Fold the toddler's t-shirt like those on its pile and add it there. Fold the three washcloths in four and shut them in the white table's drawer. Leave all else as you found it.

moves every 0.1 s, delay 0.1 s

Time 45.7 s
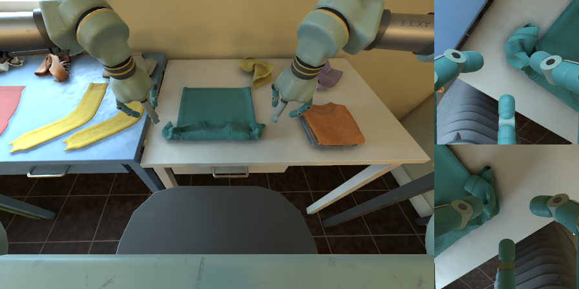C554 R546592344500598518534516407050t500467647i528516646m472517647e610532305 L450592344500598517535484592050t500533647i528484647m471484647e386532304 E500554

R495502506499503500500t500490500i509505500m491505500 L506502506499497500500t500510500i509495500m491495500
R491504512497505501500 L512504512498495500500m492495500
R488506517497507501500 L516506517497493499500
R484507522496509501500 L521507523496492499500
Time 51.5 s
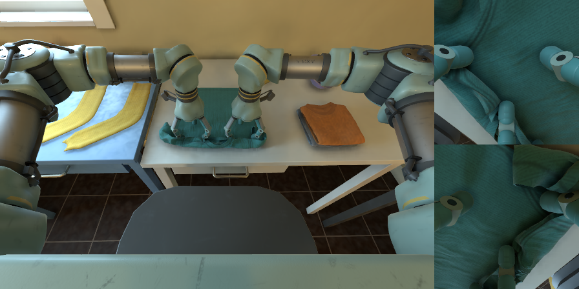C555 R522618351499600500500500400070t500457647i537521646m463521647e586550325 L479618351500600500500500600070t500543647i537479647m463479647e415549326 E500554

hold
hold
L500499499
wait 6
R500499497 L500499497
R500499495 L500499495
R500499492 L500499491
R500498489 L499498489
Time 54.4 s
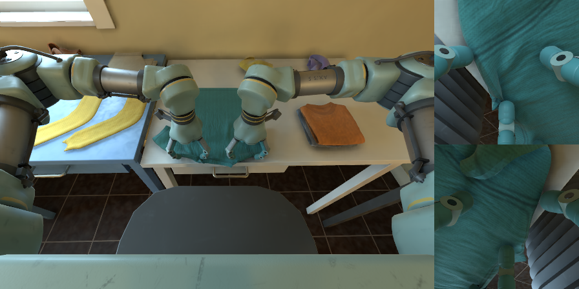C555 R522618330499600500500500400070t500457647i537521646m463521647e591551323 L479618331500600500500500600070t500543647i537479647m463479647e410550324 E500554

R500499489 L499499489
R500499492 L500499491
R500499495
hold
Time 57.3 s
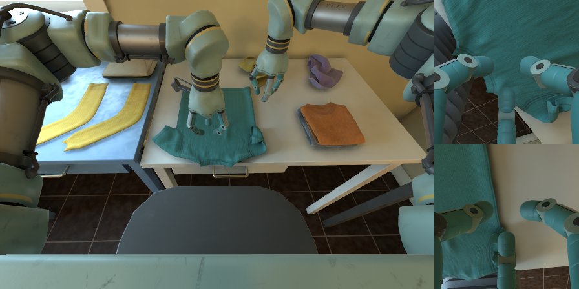C555 R541598378500600499581500442030t500477647i520512647m480511647e586533323 L494598338500600500498500600029t500523647i519489646m480489646e424537327 E500554

R508496520501490500500 L505495503
R504497510 L503497501
hold
R500498500
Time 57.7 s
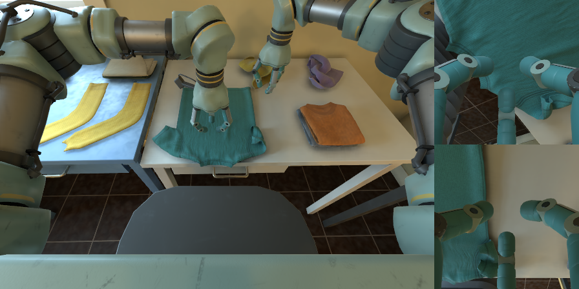C555 R544597386499600500587500451030t500477647i520512647m480511647e580533325 L496597339500600500498500600029t500523647i519489646m480489646e427536327 E500554

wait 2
B500500501
B502499508
B504497521
B508495536
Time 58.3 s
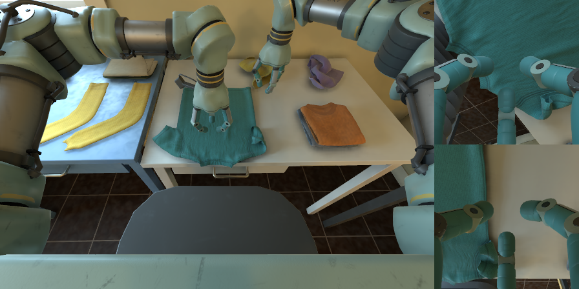C555 R543597386500600500588500452030t500477647i520512647m480511647e579533325 L495597339500600500497500600029t500523647i519489646m480489646e427536327 E500554

B511493549
B513491560
L499499500 B514490569
B516490574
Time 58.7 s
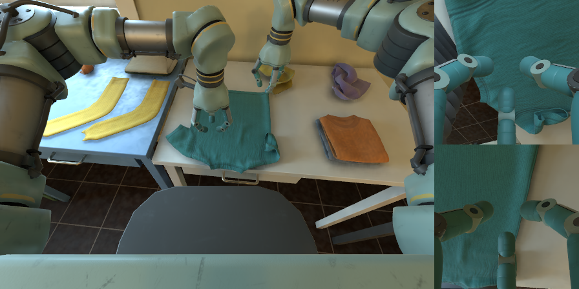C554 R539596384499600500589500454030t500477647i520512647m480511647e576532324 L492596336500600500495500600029t500523647i519489646m480489646e423534322 E500554

B517490575
B516491573
B514491567
B512492558
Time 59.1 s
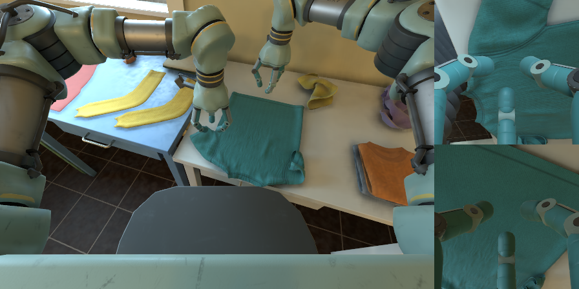C555 R539595385500600500589500453030t500477647i520512647m480511647e576531325 L492595337500600500495500600029t500523647i519489646m480489646e423533323 E500554

B510494547
B507496534
B504497518
hold
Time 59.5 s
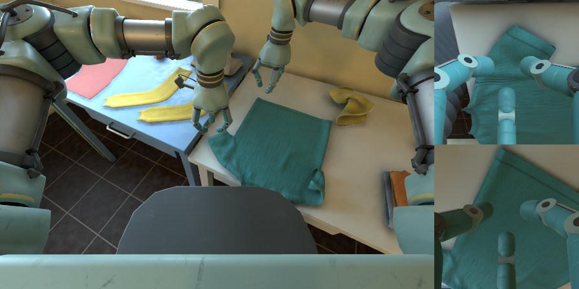C554 R544595386500600500588500452030t500477647i520512647m480511647e581531325 L496595338500600500497500600029t500523647i519489646m480489646e427533326 E500554

hold
hold
hold
hold
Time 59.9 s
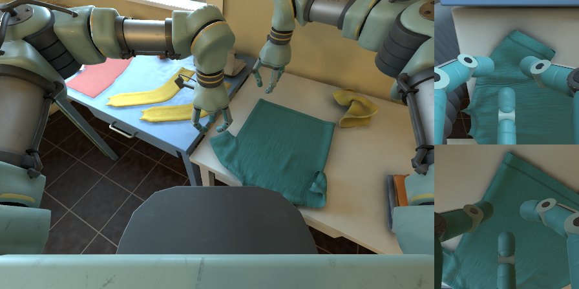C554 R546595385500600500587500451030t500477647i520512647m480511647e581531324 L497595338500600500498500600029t500523647i519489646m480489646e428533327 E500554

E498500
E484500
R500498498 E461500
E444500
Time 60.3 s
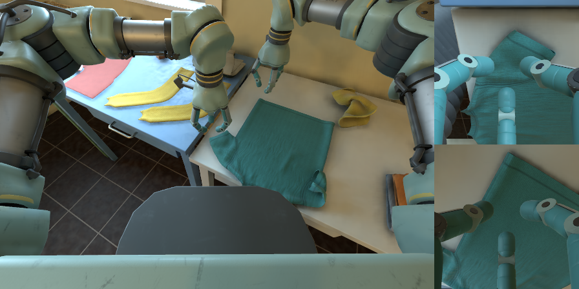C554 R545595385500600500588500452030t500477647i520512647m480511647e581531324 L497595338500600500497500600029t500523647i519489646m480489646e428533326 E499554

E445500
hold
hold
hold
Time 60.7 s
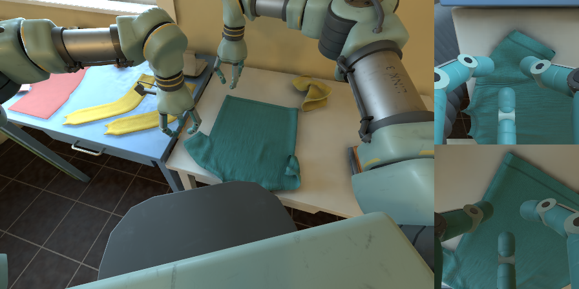C554 R512592388500600500596500471030t500477647i520512647m480511647e560528336 L475592332500600500476500597029t500523647i519489646m480489646e410531306 E487554

hold
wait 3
R500502499t500499500 L501502498500501500500i501499500
R499506500 L502506498500503500500
R499513502 L504513497500505500500
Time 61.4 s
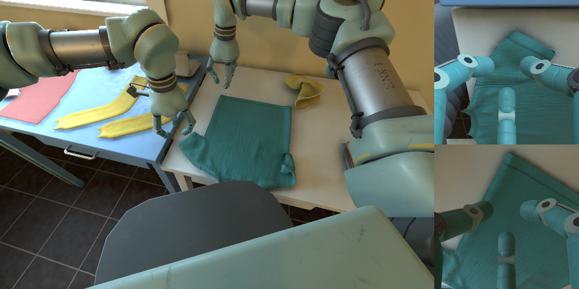C555 R507596387500600500597500474030t500477647i520512647m480511647e557532336 L472596330500600500474500596030t500523647i520489646m480489646e408534302 E486554

R498518504 L506518497500506500500
R498524506 L507524496500508500500
R497527506 L508528495500509500500
R498528506 L508528496501510500500
